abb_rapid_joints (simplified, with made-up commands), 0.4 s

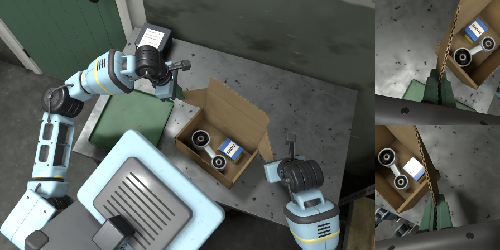R joints 133 45 -67 92 -82 93 0, 583 -214 189, 28 34 -90, 77 -64 0, 2. L joints 138 34 -75 81 -78 89 -8, 613 145 189, 22 -37 -90, -86 -52 0, 2. Torso joints 287. Base. Camera 209 -174 1161, 31 23 -92, 57 -82 -1
T_ROB_R: MoveAbsJ [133.3,45.4,-66.5,92.2,-81.7,93.1,-0.1], v10, fine, tool0;
T_ROB_R: g_MoveTo 2.3;
T_ROB_L: MoveAbsJ [137.9,34.5,-74.5,81.2,-78.0,88.8,-8.2], v10, fine, tool0;
T_ROB_L: g_MoveTo 2.3;
Set_torso [287.0];
Set_base [0.0,0.0,0.0];

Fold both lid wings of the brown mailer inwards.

T_ROB_R: MoveAbsJ [135.6,45.1,-68.7,101.9,-87.8,93.0,25.9], v100, fine, tool0;
T_ROB_R: g_MoveTo 4.4;
T_ROB_L: MoveAbsJ [141.3,35.5,-78.3,92.1,-83.4,85.9,18.3], v150, fine, tool0;
T_ROB_L: g_MoveTo 4.4;
Set_base [0.1,0.0,0.0];
